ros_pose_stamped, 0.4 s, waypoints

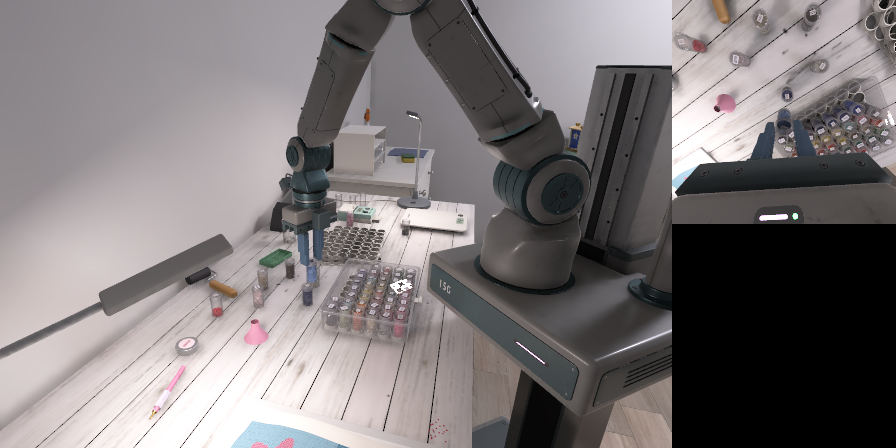R 360 -280 888, 0 0 -100, -93 -37 0, 26. Base. Camera 612 454 1276, -36 -85 -37, -92 39 0
pose: {position: {x: 0.3601, y: -0.2798, z: 0.8879}, orientation: {x: -0.827, y: 0.562, z: 0.001, w: 0.002}}
gripper: {position: 0.0261}
base: {forward: 0.0000, left: 0.0000, turn_left: 0.000}

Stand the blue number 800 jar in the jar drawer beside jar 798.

pose: {position: {x: 0.2060, y: -0.3408, z: 0.8818}, orientation: {x: -0.940, y: 0.340, z: 0.002, w: 0.000}}
gripper: {position: 0.0222}
